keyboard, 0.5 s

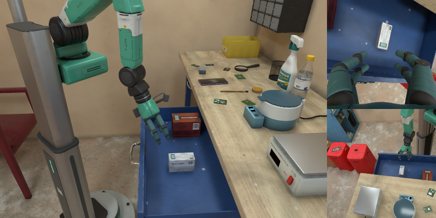R -16 530 722, 37 92 -16, 29 -28 -92, 65, tips 18 -40 147, 18 40 147, -18 40 147, -18 -40 147. Camera 1410, 0 50 87, 100 0 0

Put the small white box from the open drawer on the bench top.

> d36 f14 w1 i4 e10 l4
